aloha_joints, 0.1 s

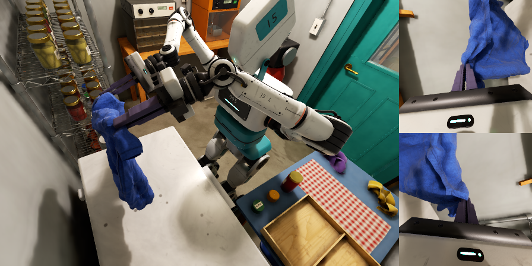R joints 147 26 -124 101 -116 53 -149, 642 -117 1260, 95 3 -31, 28 -55 79, 3. L joints 138 32 -104 83 88 -54 -41, 648 107 1326, 87 -27 -41, -43 2 -90, 5. Torso joints 312. Base. Camera 693 451 1646, -43 -52 -73, -82 56 9
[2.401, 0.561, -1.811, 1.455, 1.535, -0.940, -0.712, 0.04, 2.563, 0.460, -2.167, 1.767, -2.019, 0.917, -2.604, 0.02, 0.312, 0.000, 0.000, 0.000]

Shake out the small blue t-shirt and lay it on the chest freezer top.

[2.387, 0.607, -1.823, 1.530, 1.482, -0.904, -0.666, 0.00, 2.617, 0.486, -2.172, 1.729, -1.922, 0.883, -2.847, 0.02, 0.312, 0.000, 0.000, 0.000]
